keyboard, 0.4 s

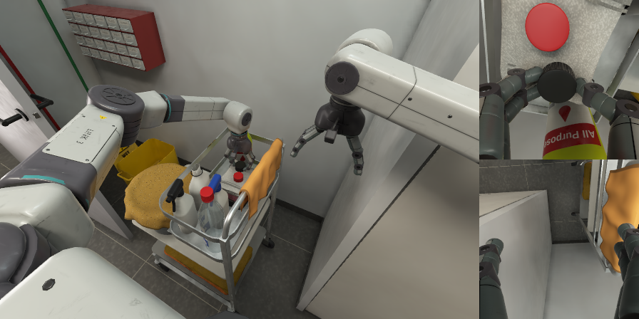R 201 373 378, 0 100 0, -88 0 48, 126, tips 0 -75 146, 12 74 147, -12 74 147. L -9 638 618, 0 100 0, -95 0 32, 33, tips 0 25 145, 12 -26 146, -12 -26 146. Camera 1545, -1 70 71, 100 2 0

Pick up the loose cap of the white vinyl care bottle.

L> a1 r69 q3 x15
